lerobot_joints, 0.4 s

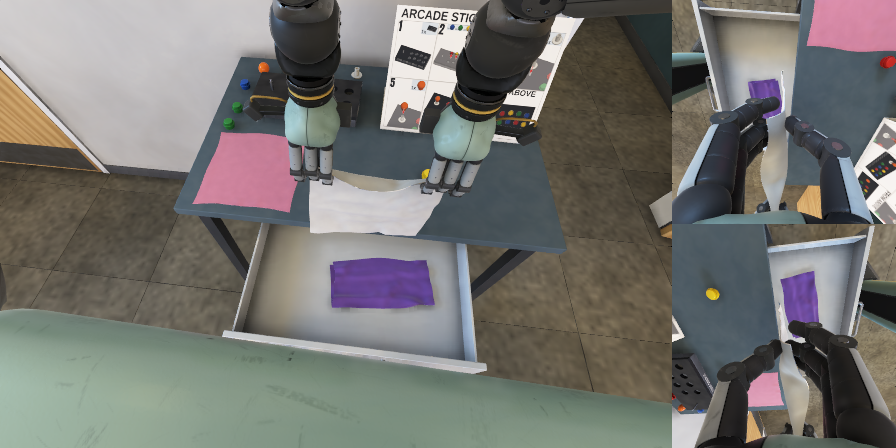R joints 121 28 -113 115 -71 21 -6, 472 -116 1056, 1 1 -100, -100 0 -1, 0, tips 0 -10 145, 23 14 147, 0 7 145, -23 15 147. L joints 120 24 -113 113 -70 22 -3, 469 90 1054, 0 0 -100, 100 0 0, 0, tips 0 9 145, 23 -14 147, 0 -8 146, -23 -14 146. Torso joints 766. Base. Head 8 60. Camera 121 9 1476, 49 7 -87, 14 -99 0
{"right_j1.pos": 120.6, "right_j2.pos": 28.1, "right_j3.pos": -113.1, "right_j4.pos": 114.5, "right_j5.pos": -71.3, "right_j6.pos": 20.6, "right_j7.pos": -5.6, "right_grip.pos": 0, "right_thumb_x.pos": 0.0, "right_thumb_y.pos": -9.6, "right_thumb_z.pos": 144.8, "right_index_x.pos": 23.0, "right_index_y.pos": 14.1, "right_index_z.pos": 147.3, "right_middle_x.pos": 0.0, "right_middle_y.pos": 7.2, "right_middle_z.pos": 145.3, "right_ring_x.pos": -23.0, "right_ring_y.pos": 14.9, "right_ring_z.pos": 147.1, "left_j1.pos": 120.4, "left_j2.pos": 23.8, "left_j3.pos": -112.9, "left_j4.pos": 112.9, "left_j5.pos": -70.0, "left_j6.pos": 21.8, "left_j7.pos": -2.9, "left_grip.pos": 0, "left_thumb_x.pos": 0.0, "left_thumb_y.pos": 9.3, "left_thumb_z.pos": 144.5, "left_index_x.pos": 23.0, "left_index_y.pos": -14.0, "left_index_z.pos": 146.8, "left_middle_x.pos": 0.0, "left_middle_y.pos": -7.6, "left_middle_z.pos": 145.8, "left_ring_x.pos": -23.0, "left_ring_y.pos": -14.4, "left_ring_z.pos": 146.4, "t1.pos": 766.5, "forward.pos": 0.0, "left.pos": 0.0, "turn_left.pos": 0.0, "pan.pos": 8.0, "tilt.pos": 59.9}

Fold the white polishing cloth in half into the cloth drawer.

{"right_j1.pos": 120.7, "right_j2.pos": 29.3, "right_j3.pos": -111.9, "right_j4.pos": 118.8, "right_j5.pos": -71.5, "right_j6.pos": 19.9, "right_j7.pos": -2.3, "right_grip.pos": 0, "right_thumb_x.pos": 0.0, "right_thumb_y.pos": -7.4, "right_thumb_z.pos": 144.4, "right_index_x.pos": 23.0, "right_index_y.pos": 13.5, "right_index_z.pos": 147.2, "right_middle_x.pos": 0.0, "right_middle_y.pos": 4.1, "right_middle_z.pos": 143.9, "right_ring_x.pos": -23.0, "right_ring_y.pos": 14.9, "right_ring_z.pos": 147.2, "left_j1.pos": 120.4, "left_j2.pos": 25.0, "left_j3.pos": -111.7, "left_j4.pos": 117.1, "left_j5.pos": -70.1, "left_j6.pos": 20.9, "left_j7.pos": 0.3, "left_grip.pos": 0, "left_thumb_x.pos": 0.0, "left_thumb_y.pos": 7.4, "left_thumb_z.pos": 144.0, "left_index_x.pos": 23.0, "left_index_y.pos": -13.9, "left_index_z.pos": 146.4, "left_middle_x.pos": 0.0, "left_middle_y.pos": -5.4, "left_middle_z.pos": 145.2, "left_ring_x.pos": -23.0, "left_ring_y.pos": -14.4, "left_ring_z.pos": 146.4, "t1.pos": 766.5, "forward.pos": 0.0, "left.pos": 0.0, "turn_left.pos": 0.0, "pan.pos": 7.9, "tilt.pos": 59.7}
